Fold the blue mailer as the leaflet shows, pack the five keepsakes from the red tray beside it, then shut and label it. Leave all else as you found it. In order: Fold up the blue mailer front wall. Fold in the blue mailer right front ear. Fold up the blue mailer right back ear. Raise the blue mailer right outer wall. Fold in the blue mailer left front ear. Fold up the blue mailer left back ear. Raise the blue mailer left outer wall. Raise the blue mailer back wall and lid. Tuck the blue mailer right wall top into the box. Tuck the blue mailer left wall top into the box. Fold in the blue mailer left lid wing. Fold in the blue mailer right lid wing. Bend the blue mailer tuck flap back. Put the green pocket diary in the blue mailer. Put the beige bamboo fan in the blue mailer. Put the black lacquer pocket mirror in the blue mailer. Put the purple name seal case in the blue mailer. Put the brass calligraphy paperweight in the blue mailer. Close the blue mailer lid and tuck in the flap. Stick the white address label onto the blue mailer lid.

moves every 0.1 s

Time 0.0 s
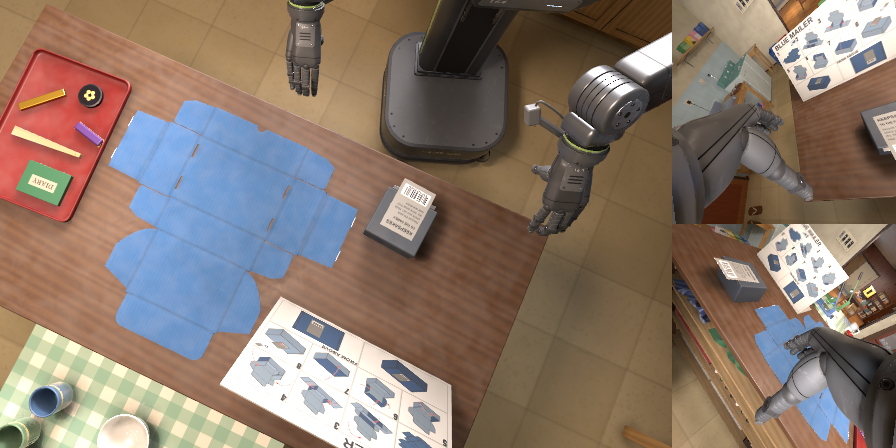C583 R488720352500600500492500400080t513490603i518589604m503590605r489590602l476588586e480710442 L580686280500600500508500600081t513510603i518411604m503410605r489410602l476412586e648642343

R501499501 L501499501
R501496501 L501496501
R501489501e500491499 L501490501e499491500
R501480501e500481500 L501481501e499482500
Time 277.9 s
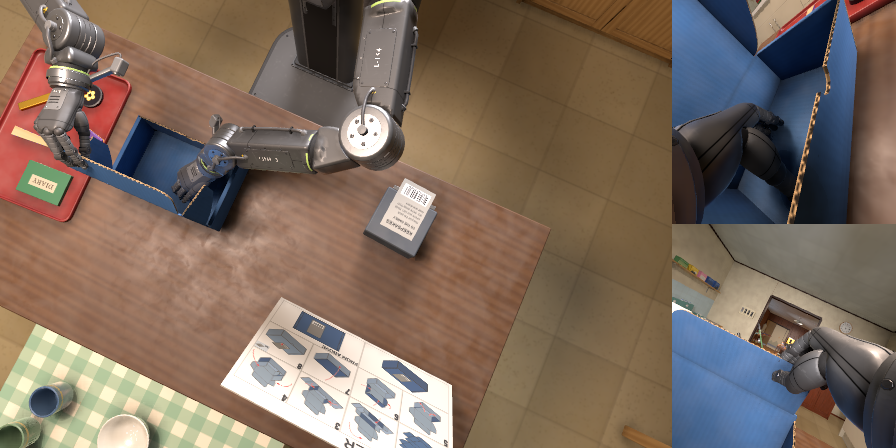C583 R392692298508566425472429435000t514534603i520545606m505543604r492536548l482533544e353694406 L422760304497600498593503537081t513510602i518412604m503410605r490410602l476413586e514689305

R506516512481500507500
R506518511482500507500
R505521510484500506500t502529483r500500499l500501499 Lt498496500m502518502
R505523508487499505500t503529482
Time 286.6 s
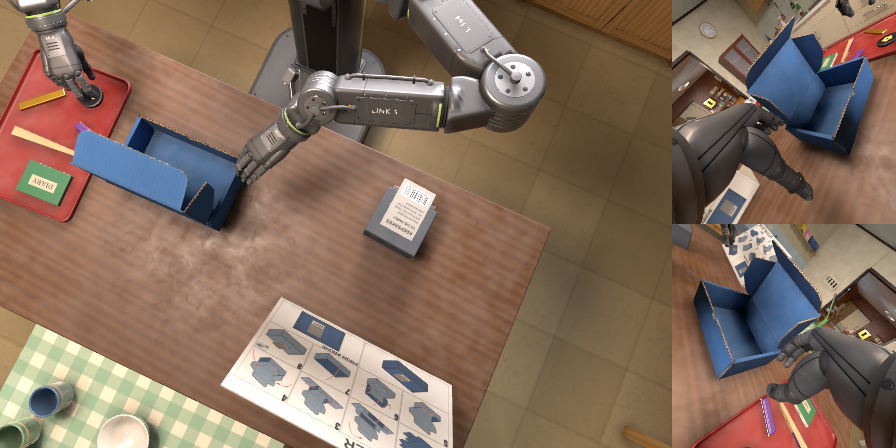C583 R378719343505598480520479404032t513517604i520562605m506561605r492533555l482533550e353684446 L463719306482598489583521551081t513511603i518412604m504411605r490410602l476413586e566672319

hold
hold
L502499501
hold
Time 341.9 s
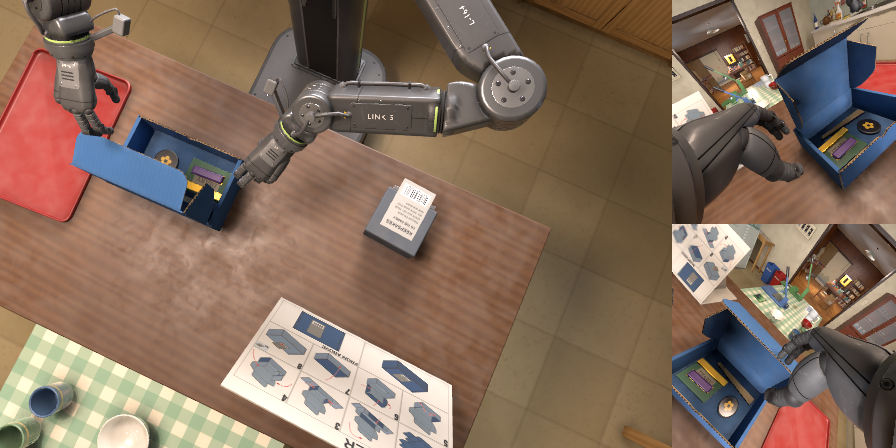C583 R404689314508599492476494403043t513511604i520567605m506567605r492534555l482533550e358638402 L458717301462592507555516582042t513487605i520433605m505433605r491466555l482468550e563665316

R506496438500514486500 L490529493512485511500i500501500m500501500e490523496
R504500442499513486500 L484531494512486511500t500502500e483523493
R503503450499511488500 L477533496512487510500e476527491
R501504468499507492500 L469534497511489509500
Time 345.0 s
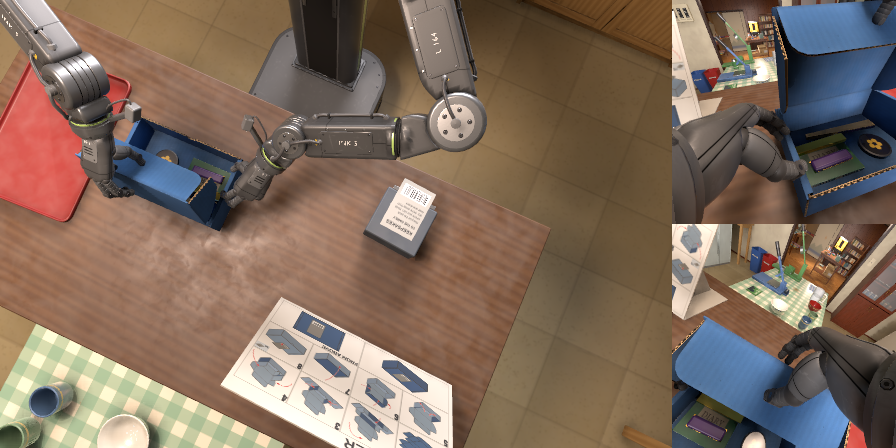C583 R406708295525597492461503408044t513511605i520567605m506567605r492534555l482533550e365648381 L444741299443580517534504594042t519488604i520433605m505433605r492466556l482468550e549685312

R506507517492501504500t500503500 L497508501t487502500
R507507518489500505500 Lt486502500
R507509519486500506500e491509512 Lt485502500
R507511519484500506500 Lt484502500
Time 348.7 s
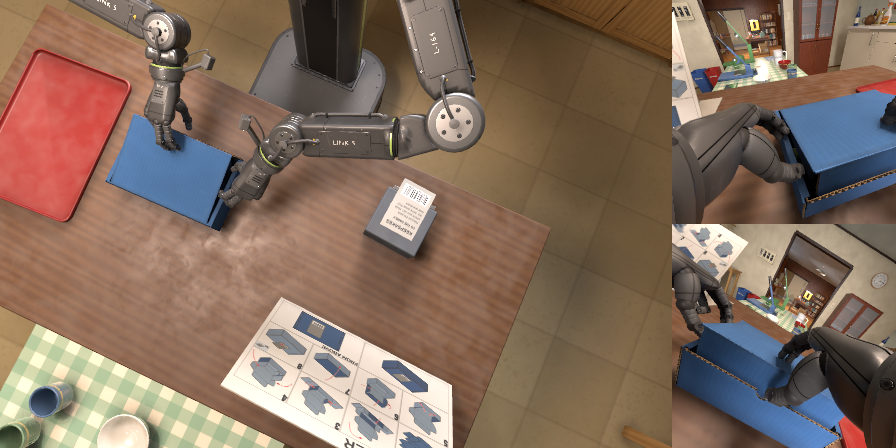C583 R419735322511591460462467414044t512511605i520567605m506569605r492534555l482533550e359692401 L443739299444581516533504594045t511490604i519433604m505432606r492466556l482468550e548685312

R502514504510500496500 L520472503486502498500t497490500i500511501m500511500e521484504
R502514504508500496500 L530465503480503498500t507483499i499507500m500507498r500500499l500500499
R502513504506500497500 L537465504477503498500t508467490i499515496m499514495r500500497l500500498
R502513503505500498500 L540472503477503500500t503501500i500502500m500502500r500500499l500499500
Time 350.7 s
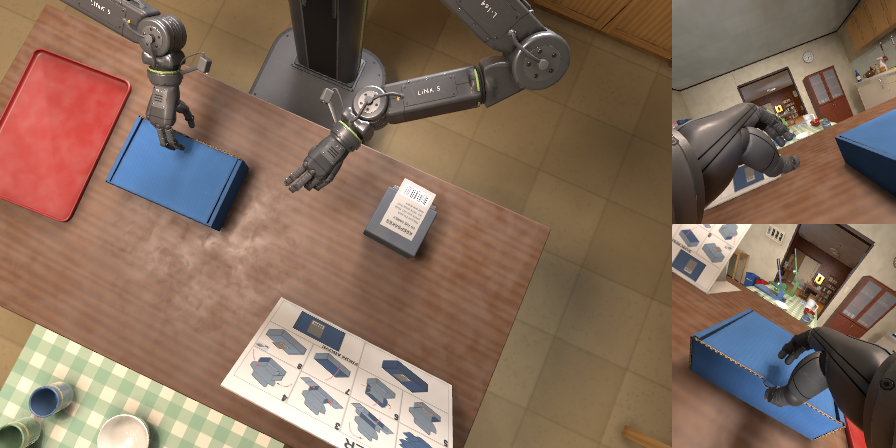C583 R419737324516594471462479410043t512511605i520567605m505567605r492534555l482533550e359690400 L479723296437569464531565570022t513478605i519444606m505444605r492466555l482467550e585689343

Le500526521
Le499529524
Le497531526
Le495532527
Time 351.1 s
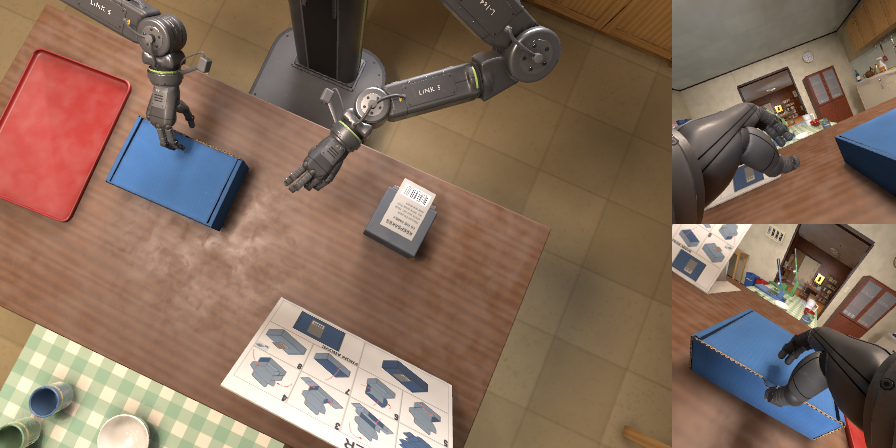C583 R419737324516594471462479410043t512511605i520567605m505567605r492534555l482533550e359690400 L479723296437569464530565570022t513478605i519444606m505444605r492466555l482467550e585698350

R495497501500498501500t500505500i500495500m500495500 L509499501496500502500e498529536
R483491501500492503500 L526497502490500505500e502529559
R472487501500486505500t500505500i500495500m500495500 L546497505485501507500
R465485501500482507500t500505500i500495500m500495500 L560498510485501506500
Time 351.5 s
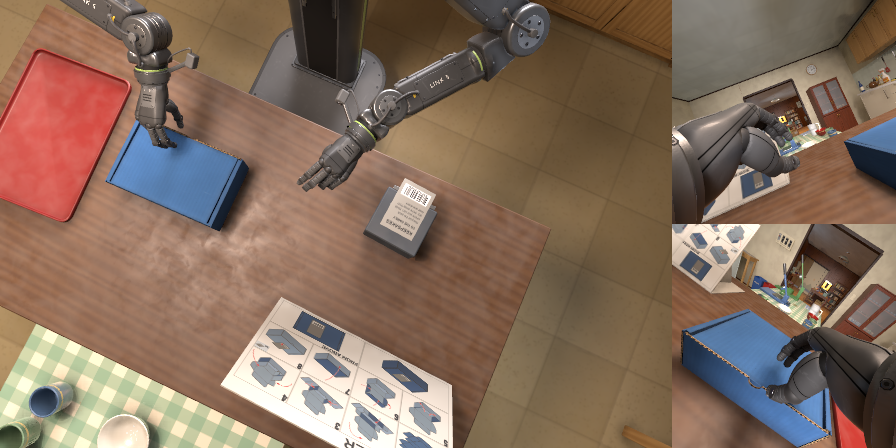C583 R413735323515595473472478407033t512516605i520562605m505562605r492534555l482533550e356686404 L488722296432560457527574562022t513478605i519444606m505444605r492466555l482467550e585707368

R462487502500480507500t500505500i500495500m500495500 L567499514488502504500
R461488501500479507500t500505500i500495500m500495500 L568500517492503503500
R461489501500479507500t500505500i500495500m500495500 L567499518495504503500e478509568
R461488500500479507500t500505500i500495500m500495500 L566499519496504504500e479505554
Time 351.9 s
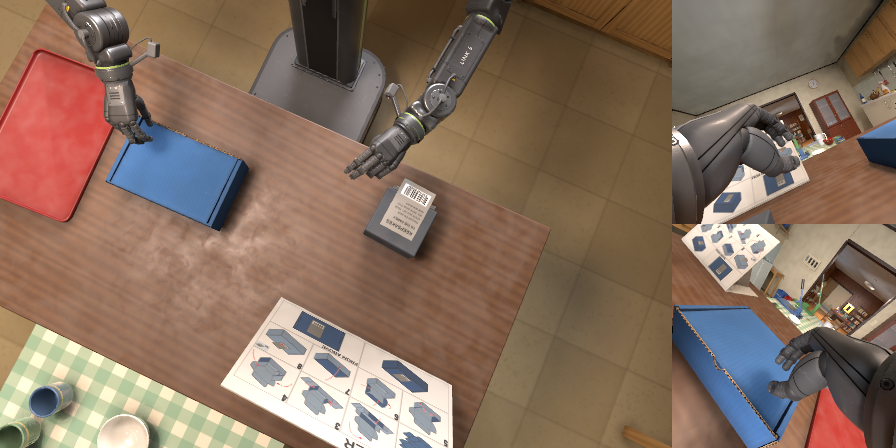C583 R400731324513597477498477403021t512522605i520556605m505555605r492534555l482533550e352676414 L511721302429553454526580553022t513478605i519444606m505444605r492466555l482467550e580713397

R462488501500480507500t500505500i500495500m500495500 L565500520497504504500e482503541
R462488501500480507500t500505500i500495500m500495500 L565503520496504504500
R462488501500480507500t500505500i500495500m500495500 L564507519496505504500
R461488500500480508500t500505500i500494500m500495500e499470504 L563513518496505504500e495501508
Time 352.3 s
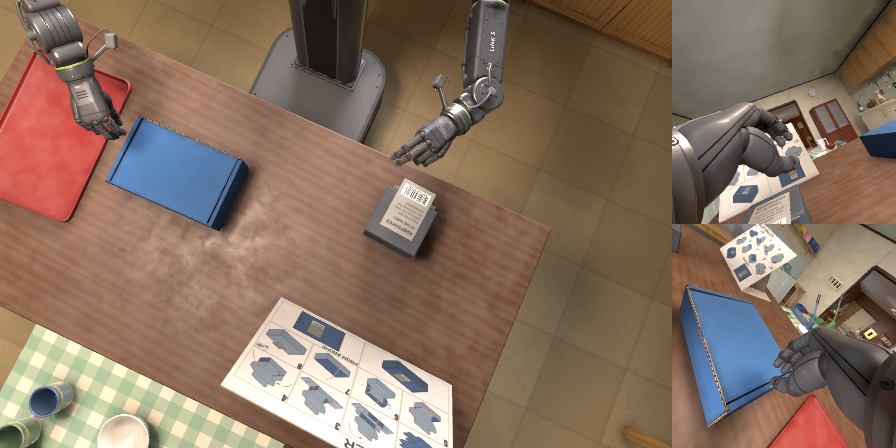C583 R387727324510598480523478405009t512528605i520550606m505549605r492534555l482533550e350667420 L533722309425549456525584549022t513478605i519444606m505444605r492466555l482467550e575713410

R466489499499483507500t500506500i500494500m500495500e500476502 L560519517497505504500e498501501
R479492499499489504500t500506500i500494500m500495500 L556526514497505504500
Rt500506500i500495500m500495500 L544531507497504503500e504504485
R498498501t500504499i499497499m500498499 L526535497498503502500
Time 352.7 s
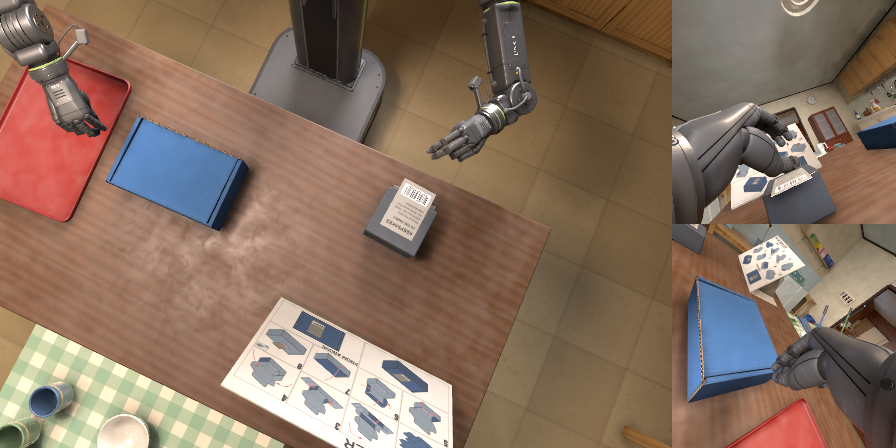C583 R380725324508598480535479409000t513534605i520544606m505543605r492534555l482533550e350661420 L551731313421544457524587544022t513478605i519444606m505444605r492466555l482467550e575714409

Rt502517493i498491496m499492496r500500499l501500499 L508536488
Rt504530484i495484493m498486492r500500497l501500498 L496535482
Rt503526487i496487494m499487493 L490529480
Rt502515494i497492497m499493497l501500498 L488519478
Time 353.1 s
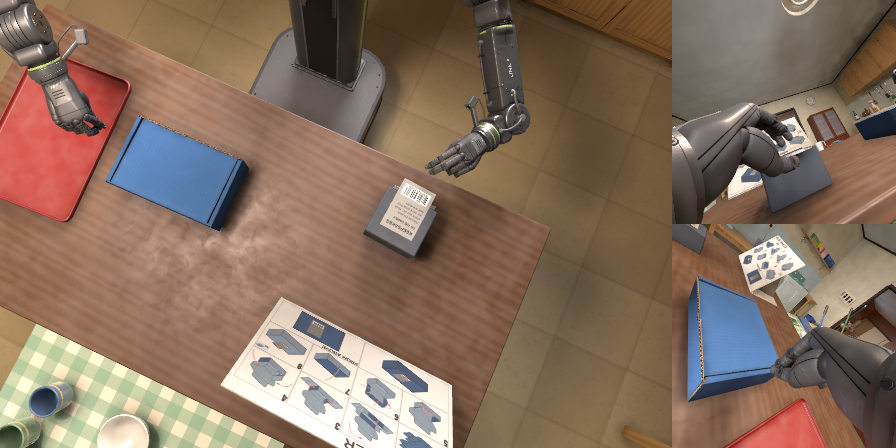C583 R380725324508598480536479409000t513541603i521538604m504541604r492534553l482533548e350661420 L550742307420543458524587543022t513478605i519444606m505444605r492466555l482467550e574719400

Rt500501500i498500500m500499500r500500498l501500498 L489509481
Rt500498500i500503501m501501501r500500498l500500498 L493503488
Rr500501498
Rm500499500r500501500
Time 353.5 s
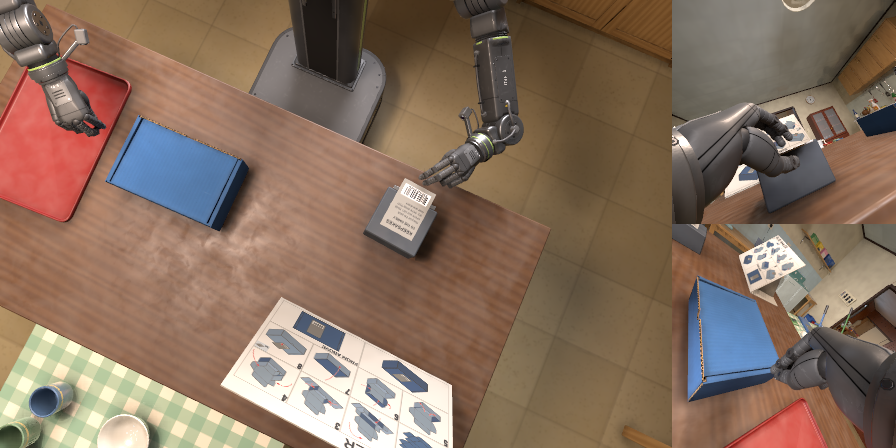C583 R380725324508598481536479409000t512538603i520539605m505542606r492534551l482533546e350661420 L548744302420543458524587543022t513478605i519444606m505444605r492466555l482467550e573720395

Rt500502499l500500501
Rm499498499
Rm499499499l500501500 L500500500
Rt500502499l500500499 L498500496
Ri501502501 L495500492
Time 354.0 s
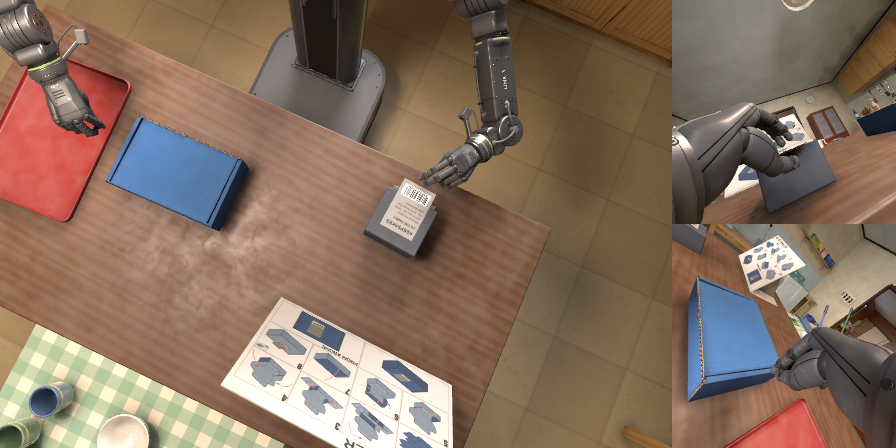C583 R380725324508598481536479409000t511538603i520539605m504542605r492535551l482534546e350661420 L547744302420543458524587544022t513478605i519444606m505444605r492466555l482467550e573720395

Rt500501499m500499500r500500499 L494500489
L493500488
Rm500499500 L494500488
L494500489
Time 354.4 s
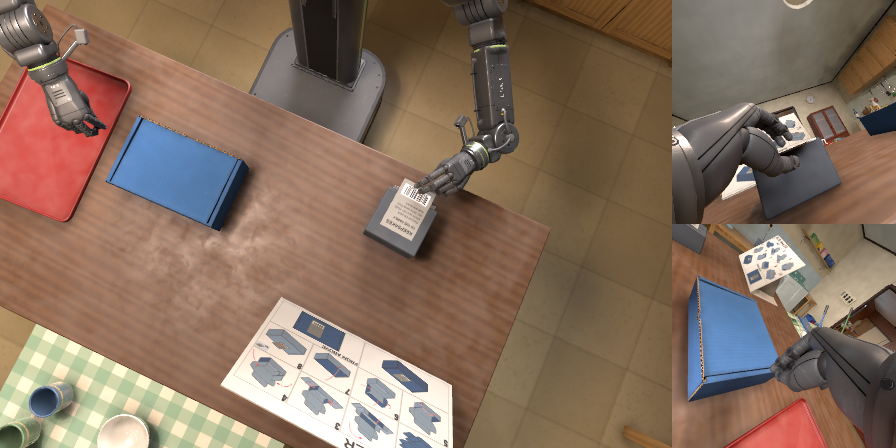C583 R380725324508598481536479409000t512538603i521541605m504542605r492535551l482533546e350661420 L545744297420543458524587544022t513478605i519444606m505444605r492466555l482467550e573722392

L496499492
L498499496500500500500
hold
Lt500497500i500504500m500502500
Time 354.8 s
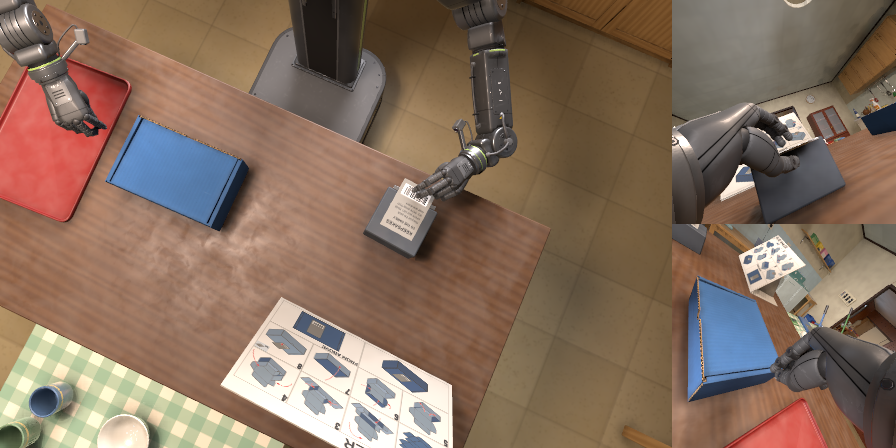C583 R380725324508598481536479409000t512538603i521541605m504542605r492535551l482533546e350661420 L544744296420543458524587544022t513478605i519444606m505444605r492466555l482467550e573722390

Ri500499500 Lt500494500i500506500m500505500
Lt500494500i500507500
L500500501t500494500i500507500m500505500
Lt500495500i500507499m500505500
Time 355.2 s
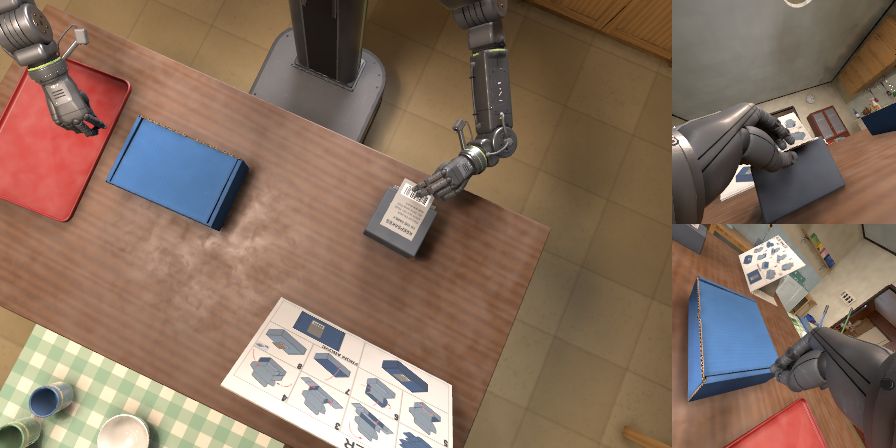C583 R380725324508598481536479409000t512538603i521540605m504542605r492535551l482533546e350661420 L544744296420543458524587544008t513471605i520452606m505449605r492466555l482467550e573722390

Lt500495500i500507499m500505500
Lt500495500i500506500m500503500
Lt500495500m500500499
L500500501t500497499i500501499m500502499
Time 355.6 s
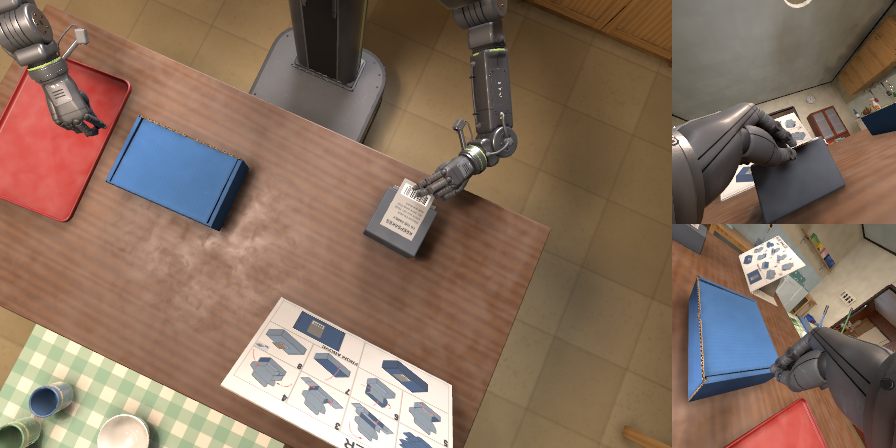C583 R380725324508598480536479409000t512538603i521540605m504542605r492535551l482533546e350661420 L544744296420543458524587544002t513468605i520456606m505451606r492466555l482467550e573722390

L501498503t501493497i499503498m500505498r500500499l501500499
L502495505t501489495i498506497m500507497r500500497l501500498
L504494508t501489495i498507497m500507497
L506492510t502491496l501500498
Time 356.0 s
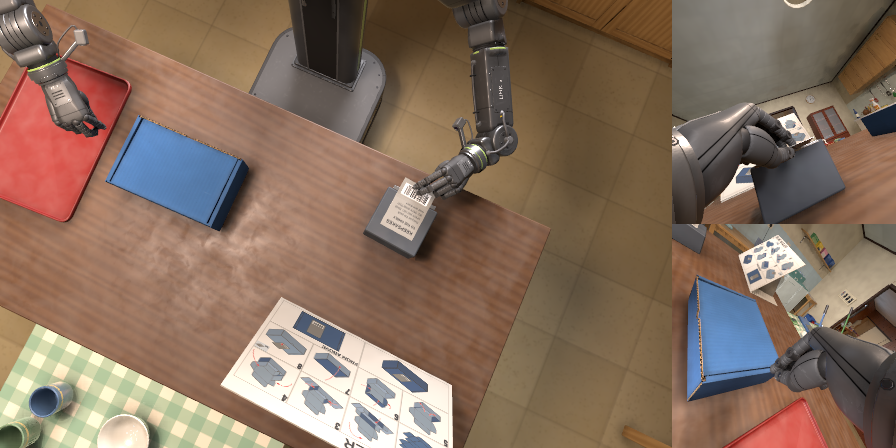C583 R379725324508598481536479409000t512538603i521540605m504542605r492535551l482533546e350661420 L544743297420544458524587544000t512465603i520456605m506453605r492466553l482467548e573721391

L507487511r500500498l501500498
L505482509t502495499i499505498m499503499r500500498
L503477507r500500498l500500498
L502474505r500500498l500500498e506492509
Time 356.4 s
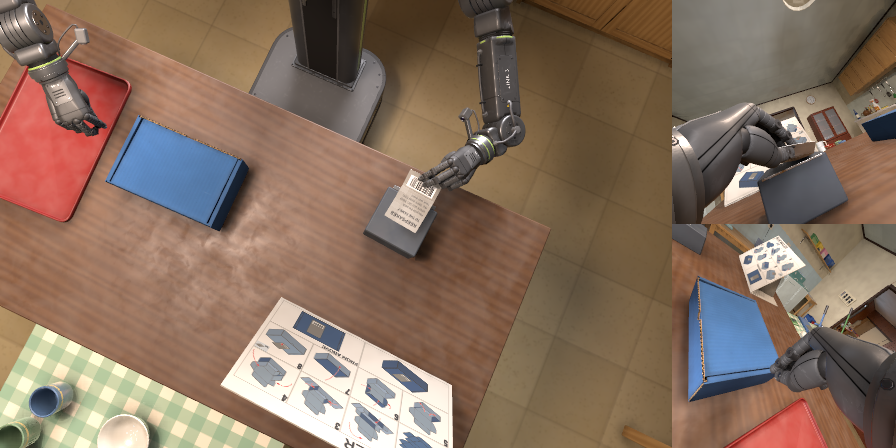C583 R380725324508598481536479409000t512538603i521540605m504542605r492535551l482533546e350661420 L546736300420544458524587544000t512465604i520457605m505453605r492467551l483467546e575719395

L503469505r500500498e506490510
Ri499500500 L503464506e508488511
L504458507500500501500e510485511
L504457507t502493497r500499499l500499499e511485511
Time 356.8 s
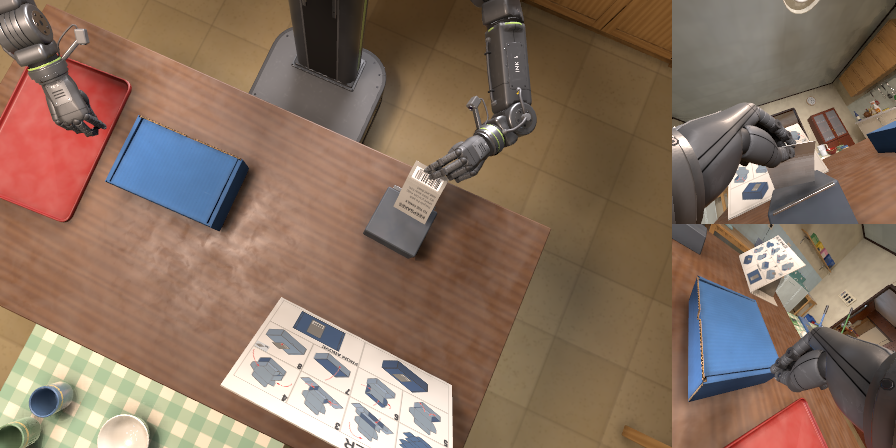C583 R380725324508598481536479409000t512538603i520541605m504542605r492535551l482533546e350661420 L547724301420544458525586544000t512465604i520457605m505453605r492467549l483467545e578715399

L503467506t502492497i498506498m500504498
Lt502491496r500499499l500499499
Lr499499499l500499499
L500498501t502495498i499505498m500502499
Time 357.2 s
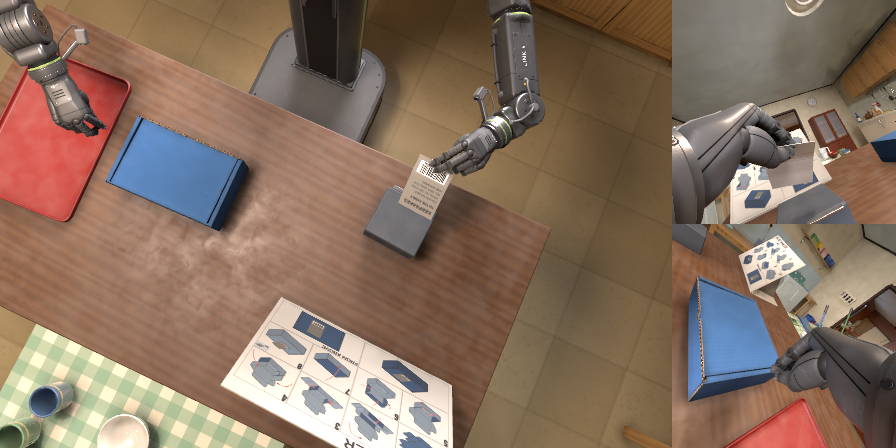C583 R380725324508598481536479409000t512538603i520541605m504542605r492535551l482533546e350661420 L548718302420543458524586544000t512465603i519457605m505454605r492465548l482466544e580712401

hold
Lr500499499
R506500493 L489499502
R518502475 L467499503
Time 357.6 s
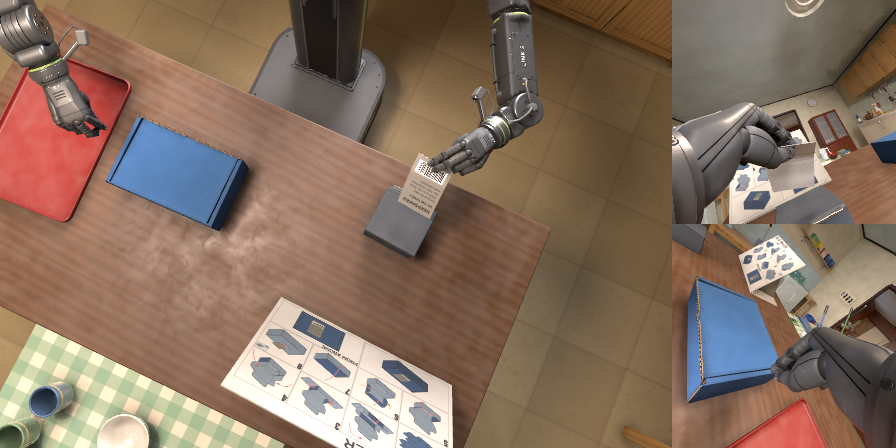C583 R380725323508598481536479409000t512538603i520541605m504542605r492535551l482533546e350661420 L546718303420543458524587544000t512465603i519457605m505454605r492464547l482465543e580712401

R530504459 L446498505500499500500
R537505448500499501500e513495438 L434497505
R534505454 L430497506500498500500t503493498i499505498
R522502471 L430496507499498500500t503491497m500503499
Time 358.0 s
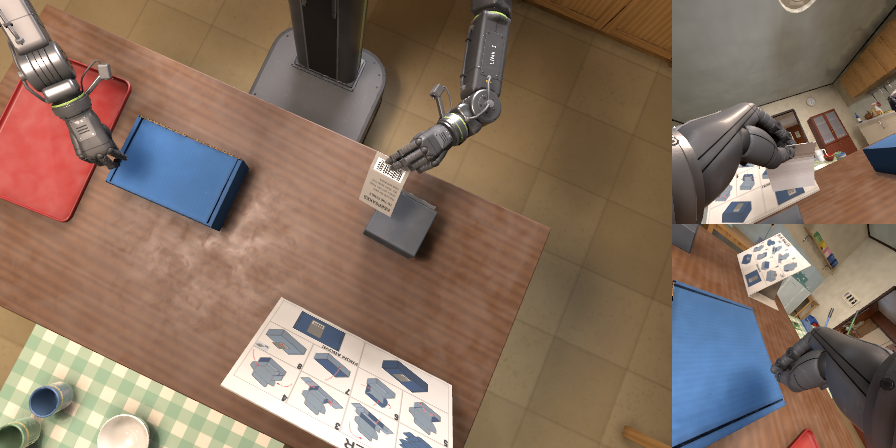C583 R392727307507598482537480409000t512538603i520541605m504542605r492535551l482533546e354660401 L524717303421544457523586545000t512465604i520457605m505454605r492464547l482465543e577714403

R510500488499500500500 L430496508499498500500i499506498l500499500
L429495509499498500500e490513491
L428495509i498507497m500504498e490514484
L429496508500498500500
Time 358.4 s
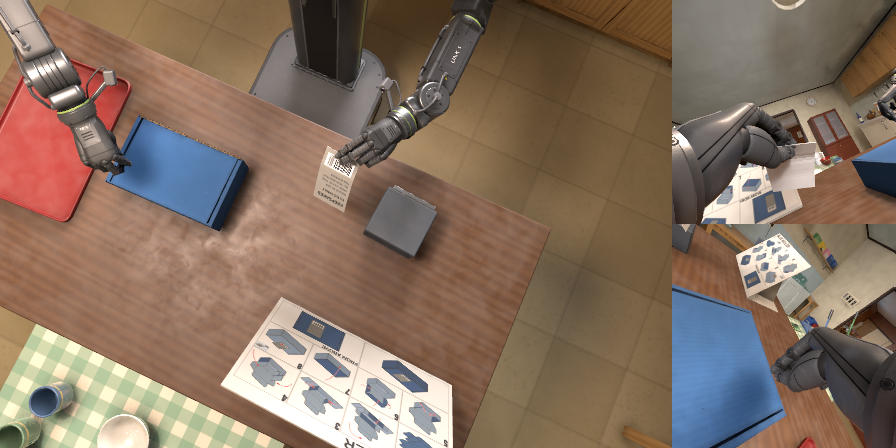C583 R393727305507598481536479409000t512538603i520541605m504542605r492535551l482533546e355660398 L499716306422543455522587545000t513465604i520458605m506454605r492464547l482465543e573719401

L429496507
L430496507500498500500
L431496507
R501499501 L432497508500499500500
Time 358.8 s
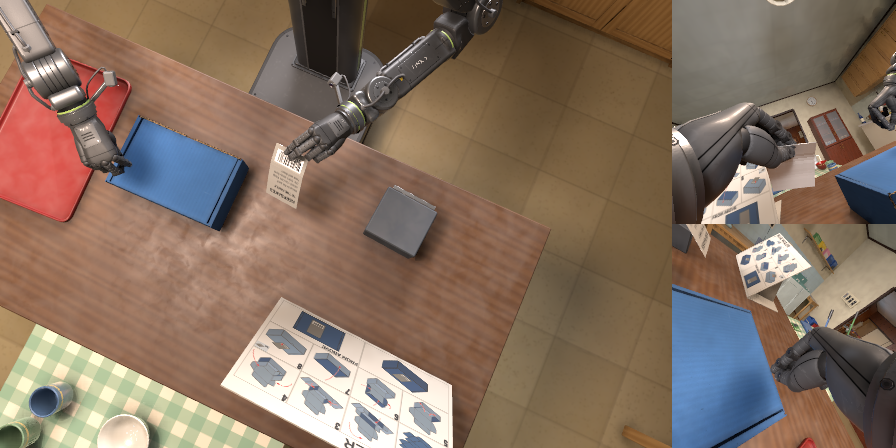C583 R393727305507598481536479409000t512538603i520541605m504542605r492535551l482533546e355660398 L475715307423543453521587545000t513465604i520458605m506454605r492464547l482465543e570724389

L435499507500499500500
L438501507e469519455
Rt499501499 L442502506500499499500
L445504506
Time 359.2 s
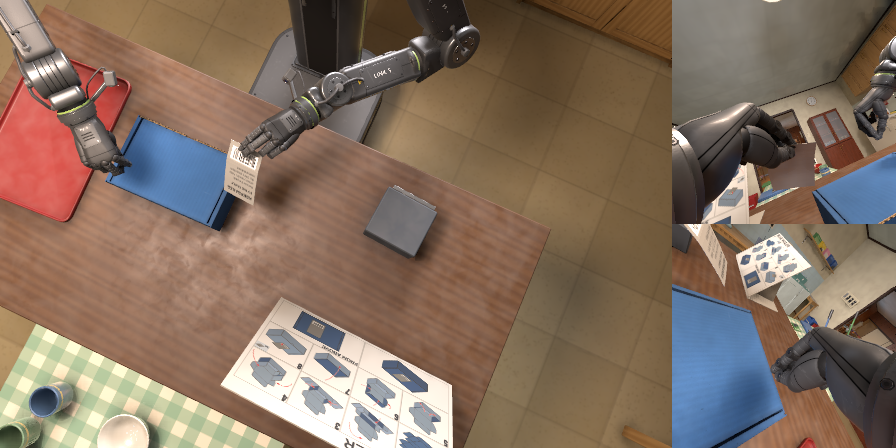C583 R393727305507598481536479409000t511537602i520541605m504542605r492535551l482533546e355660398 L454716309423543452520587546000t513465604i520458605m506454605r492464547l482465543e560731374

Ri501500500 L448505506
L450505506
L451505505500500500500
L451506505e452511494
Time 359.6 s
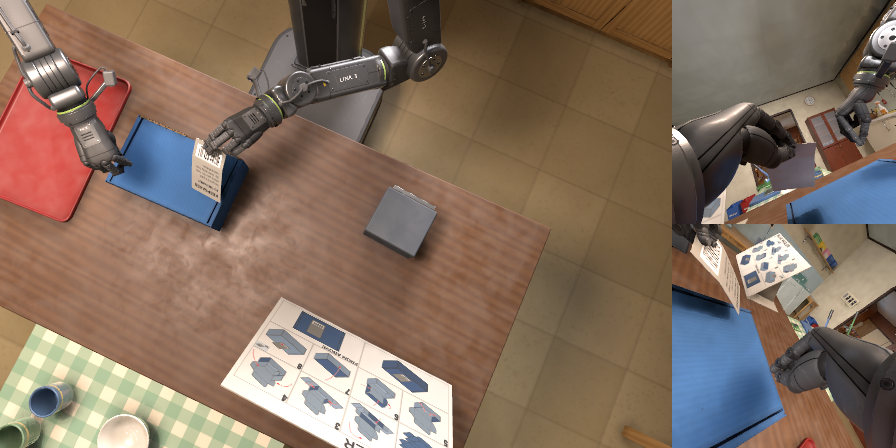C583 R393727305507598481536479409000t511537602i521540605m504542605r492535551l482533546e355660398 L437717310424543452520587546000t513465604i520458605m506454605r492464547l482465543e544737370

Ri499500500 L451506505
L451506505
L451506505500500500500
L452506505
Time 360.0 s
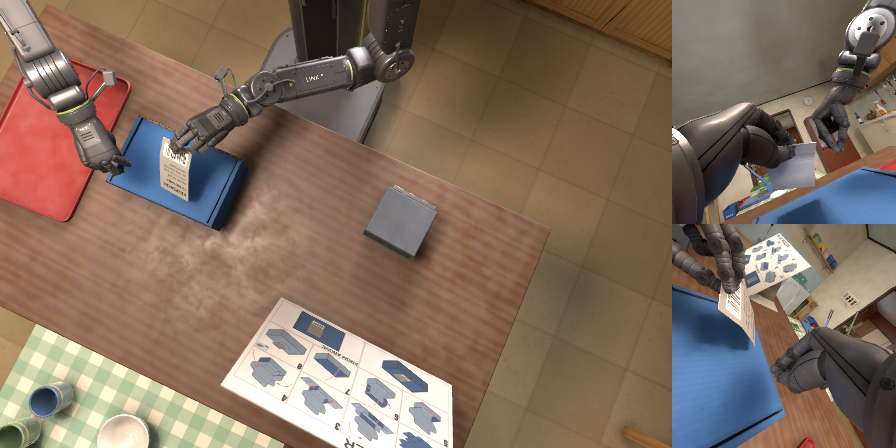C583 R393727305507598481536479409000t511537602i520541605m504542605r492535551l482533546e355660398 L420720312424543451520587546000t513465604i520458605m506454605r492464547l482465543e528740370

L459505505e458501504
L474503503e474499500
Ri500499500 L489501502500500499500e489499498
Lt503492498i499506498m499503499e497499498
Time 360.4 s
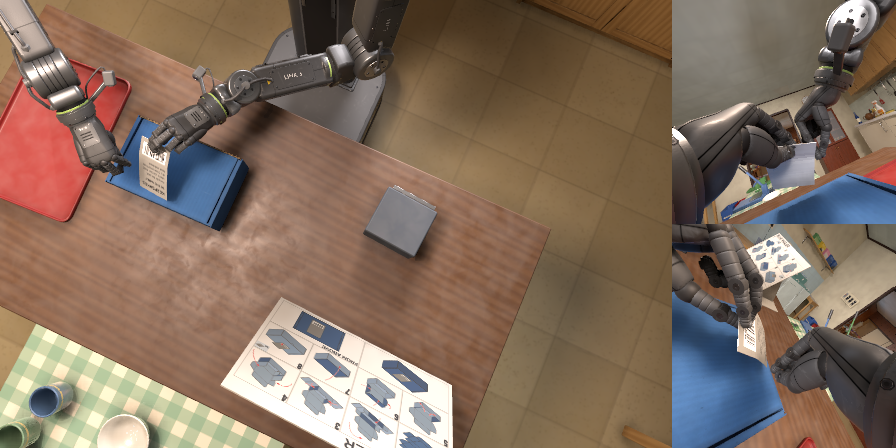C583 R392727305508598481536479409000t511537602i521541605m504542605r492535551l482533546e355660398 L411721313424543451520587546000t513465604i520458605m506454605r492464547l482465543e517740372

Lt503494498i499505498m499502499
hold
hold
Lm500502499
L502500500
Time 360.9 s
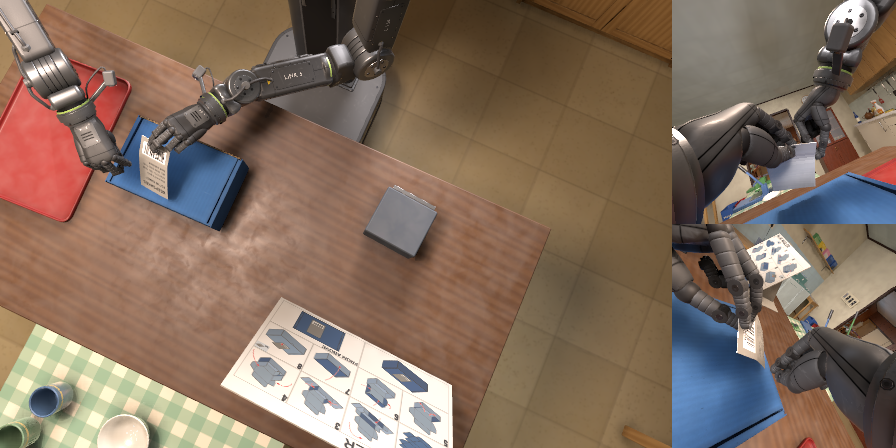C583 R393727305508598481536479409000t511537602i521540605m504542605r492535551l482533546e355660398 L411721313424543451520587546000t513465604i520458605m505454605r492464547l482465543e517740372

R502499500 L503500499
hold
Ri499499500
hold
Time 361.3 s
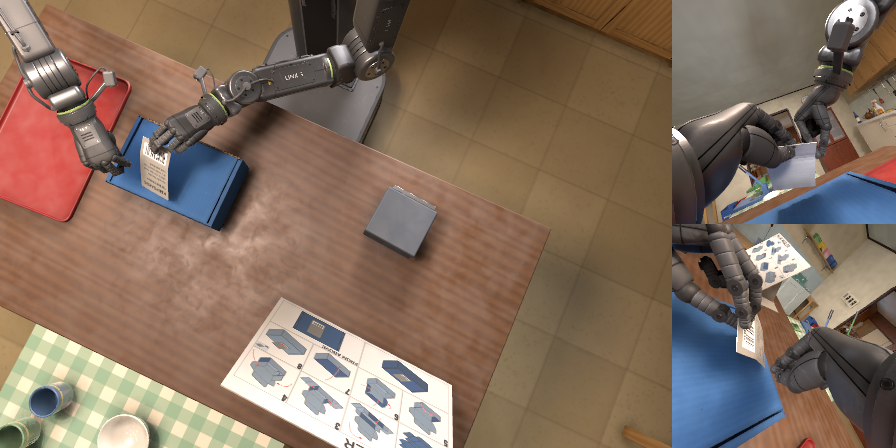C583 R393727305508598481536479409000t511537602i520541605m504542605r492535551l482533546e355660398 L411721312424543451520587546000t513465604i520458605m505454605r492464547l482465543e517740372

R502500501
hold
R503500500 L501500501
R507503497 L500505502e499500501
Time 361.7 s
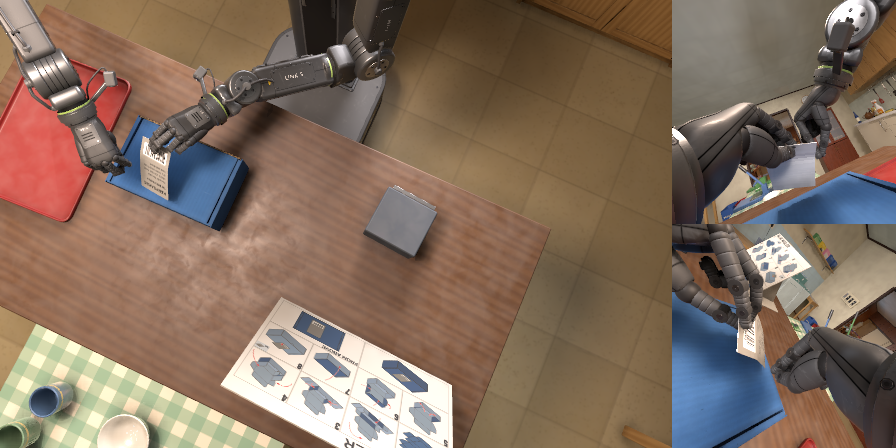C583 R393727305508598481536479409000t511537602i520540605m504542605r492535551l482533546e355660398 L411721312424543451520587546000t513465604i520458605m505454605r492464547l482465543e517740372

R512508493 L498511503e499500501
R515512489500501500500 L499516505e502500500
R516513488 L501519506e505500498
R513510492 L503519508e509500494
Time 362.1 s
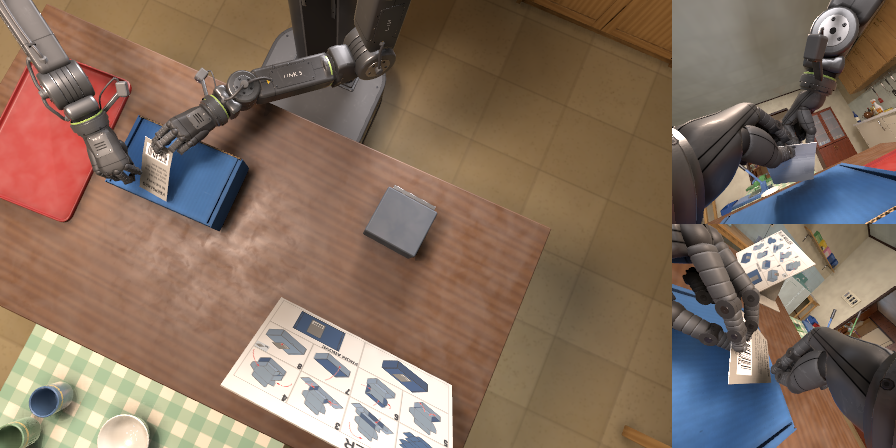C583 R397731301508598481536480409000t511537602i520540605m504542605r492535551l482533546e357663393 L411727314424543451520587546000t513465604i520458605m505454605r492464547l482465543e518740372

L505520508e511500491
L505519509e510500492
L505519508e508500496
L504518507e506500498
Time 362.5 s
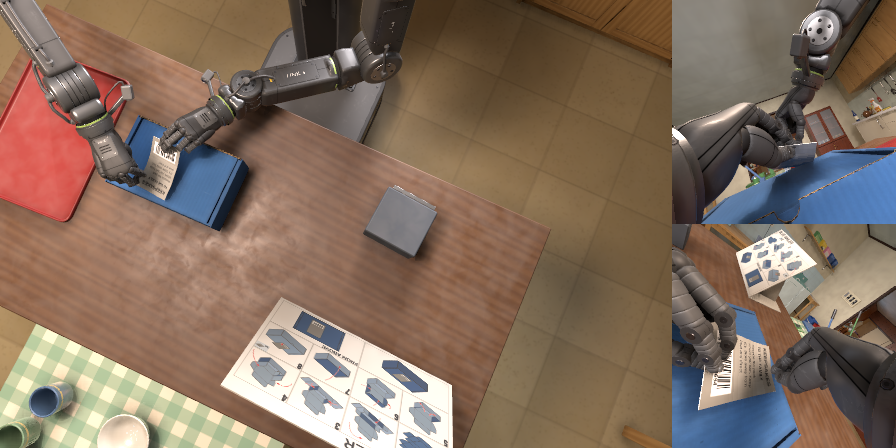C583 R398732301507598481536479409000t511537602i520540605m504542605r492535551l482533546e357664392 L412733317424543451520587546000t513465604i520458605m505454605r492464547l482465543e522740370

R501499500 L503516506e504499498
L503511504
hold
hold
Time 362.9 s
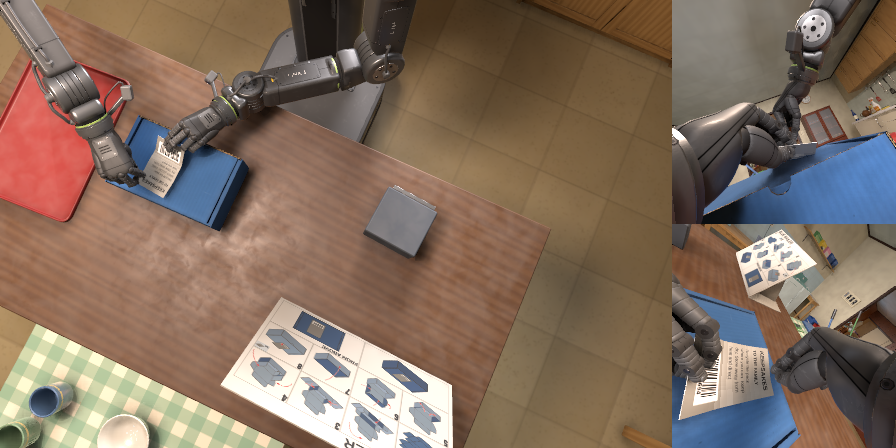C583 R398732300507598481536479409000t511537602i520540605m504542605r492535551l482533546e357664392 L412737318424543451520587546000t513465604i520458605m505454605r492464547l482465543e523740370

L501500501
hold
hold
R506502499 L500499501500497500500
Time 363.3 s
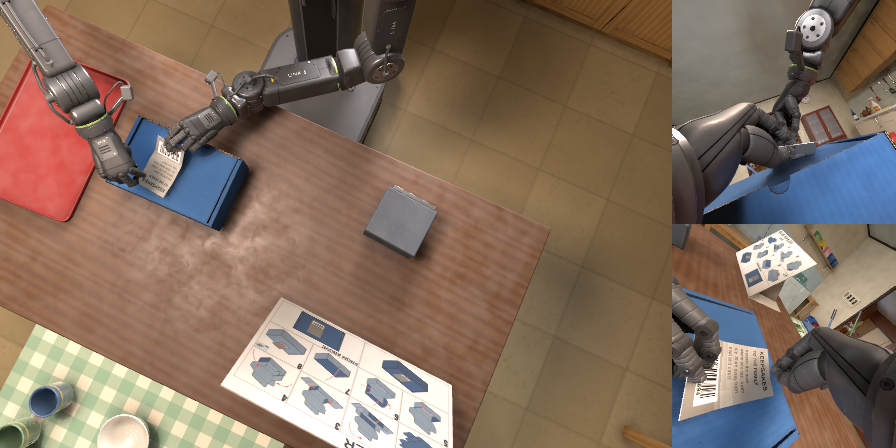C583 R398732300507598481536479409000t511537602i520540605m504542605r492535551l482533546e357664392 L412737318424543451520587546000t513465604i520458605m505454605r492464547l482465543e523740370

R511504497 L500499501500495500500
R515506495 L499500501500493500500
R516506494 L500500501500493501500
R512504496
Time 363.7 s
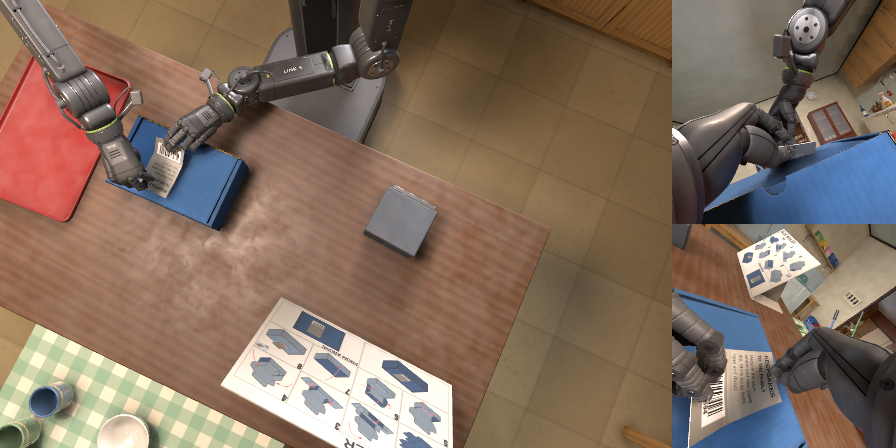C583 R403734299507598481536479409000t511537602i520540605m504542605r492535551l482533546e359667389 L412737318428543446516587547000t513465604i520458605m505454605r492464547l482465543e520740372

L501499501500497500500
L501499501
hold
hold
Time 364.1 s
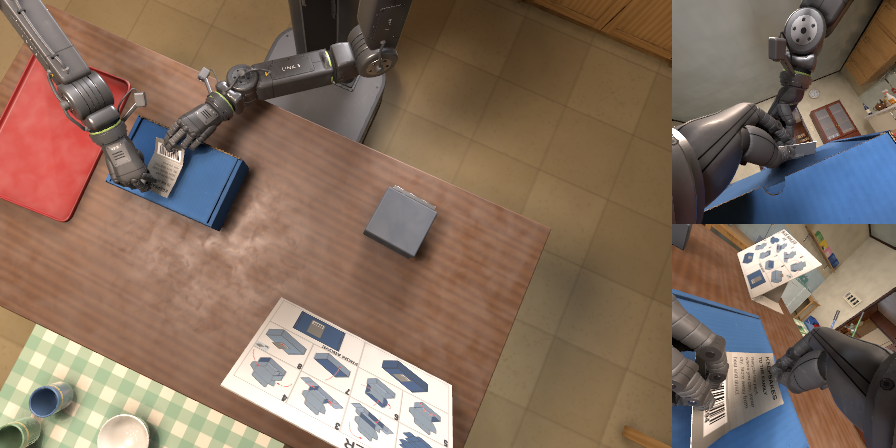C583 R404735298508598481536479409000t511537602i520540605m504542605r492535551l482533546e359668388 L412737318429544444516587548000t513465604i520458605m505454605r492464547l482465543e520740373

hold
R501504501 L499499500t504487495i497508496m500505498r500500501l500501501
R501509501 L498499500t505478489i496513493m499510495
R501513501 Lt506473486i496515492m499512494
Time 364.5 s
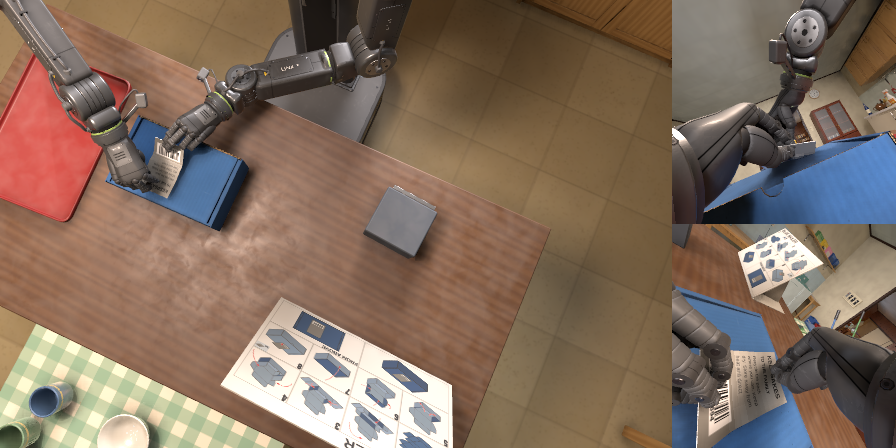C583 R403737298507598481536479409000t511537602i520540605m504542605r492535551l482533546e359669388 L411737318429544444516587548000t513464603i519458605m505455605r492464548l481465544e519740373

R501513500 Lt506474486i496516492r500500499l500500499
R501511500
R502509501 Li496516491r500499499
R501507501
